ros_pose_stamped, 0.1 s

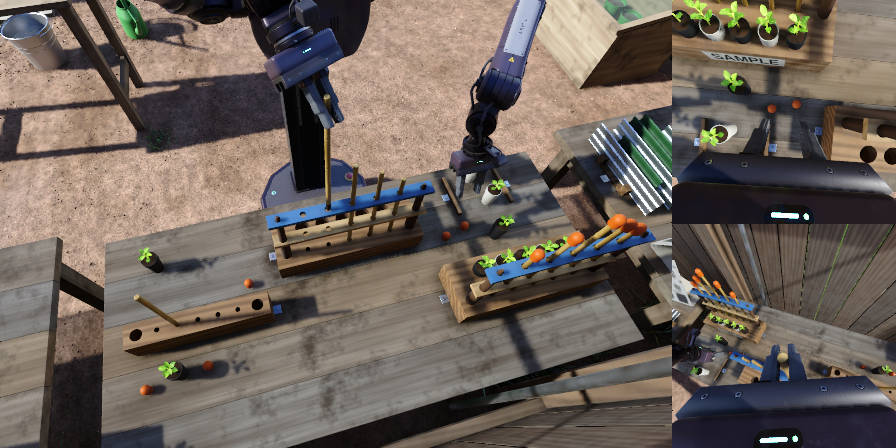R 509 -58 1312, 64 30 -71, 42 -91 0, 10. L 490 329 920, 34 0 -94, 0 -100 0, 41. Base. Camera 943 -172 1780, -46 13 -88, 26 97 1
right_pose: {position: {x: 0.5093, y: -0.0578, z: 1.3119}, orientation: {x: -0.902, y: -0.199, z: -0.374, w: 0.081}}
right_gripper: {position: 0.0104}
left_pose: {position: {x: 0.4897, y: 0.3290, z: 0.9200}, orientation: {x: 0.985, y: 0.003, z: 0.174, w: 0.001}}
left_gripper: {position: 0.0415}
base: {forward: 0.0000, left: 0.0000, turn_left: 0.000}

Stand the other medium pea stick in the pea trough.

right_pose: {position: {x: 0.5096, y: -0.0588, z: 1.2833}, orientation: {x: -0.902, y: -0.199, z: -0.374, w: 0.081}}
right_gripper: {position: 0.0004}
left_pose: {position: {x: 0.4900, y: 0.3289, z: 0.9199}, orientation: {x: 0.985, y: 0.003, z: 0.174, w: 0.001}}
base: {forward: -0.0001, left: 0.0000, turn_left: 0.000}
